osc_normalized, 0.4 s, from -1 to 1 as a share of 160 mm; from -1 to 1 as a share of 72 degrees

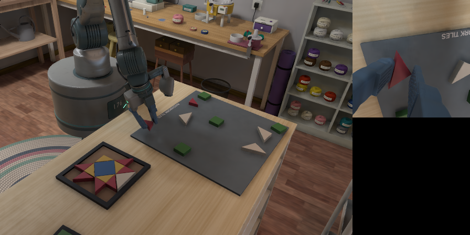R 443 -179 60, 16 25 -96, 51 81 29, 27. Base. Camera 874 -935 676, -34 75 -57, 89 45 6

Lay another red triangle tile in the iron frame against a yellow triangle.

[-0.190, -0.560, 0.038, 0.016, -0.009, -0.100, 0.48, 0.000, 0.000, 0.000]
